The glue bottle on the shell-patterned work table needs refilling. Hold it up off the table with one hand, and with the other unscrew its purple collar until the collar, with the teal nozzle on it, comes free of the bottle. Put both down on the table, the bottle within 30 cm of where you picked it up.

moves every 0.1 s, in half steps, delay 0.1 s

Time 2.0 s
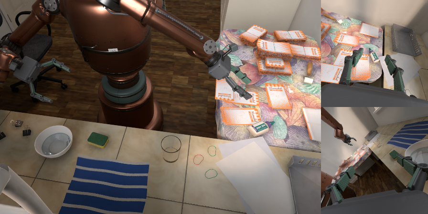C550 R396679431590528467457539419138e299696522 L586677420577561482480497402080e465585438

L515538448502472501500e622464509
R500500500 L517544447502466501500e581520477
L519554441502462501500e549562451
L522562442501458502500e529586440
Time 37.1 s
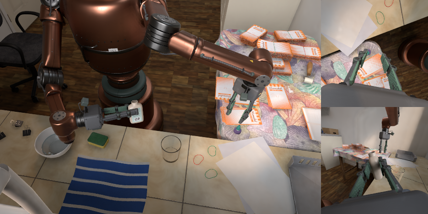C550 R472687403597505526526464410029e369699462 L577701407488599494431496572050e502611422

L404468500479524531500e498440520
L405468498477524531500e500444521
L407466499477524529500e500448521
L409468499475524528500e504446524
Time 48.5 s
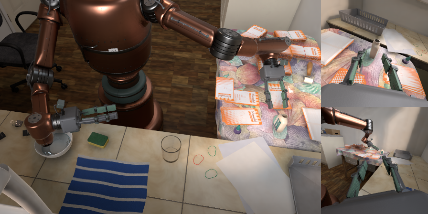C550 R452683398597505526526464410056e359696461 L633710432504543410400500496056e564643450

L499456525
L499476512
hold
hold
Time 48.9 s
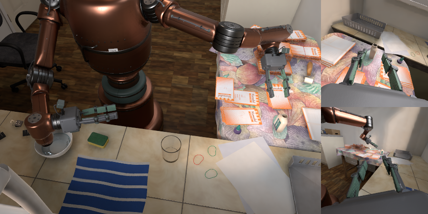C550 R452683398597505526526464410056e359696461 L633700438503543410400500496056e565637451

hold
hold
hold
hold
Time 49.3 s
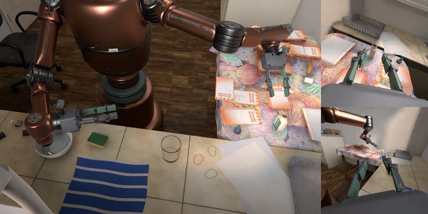C550 R452683398597505526526464410056e359696461 L633700438503542409400500496056e566637451

hold
hold
hold
hold
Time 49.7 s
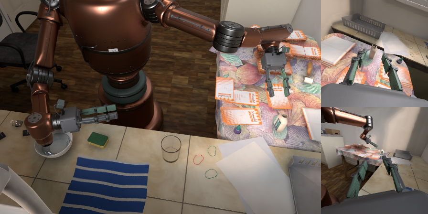C550 R452683398597505526526464410056e359696461 L633700438503542409400500496056e566637451

done
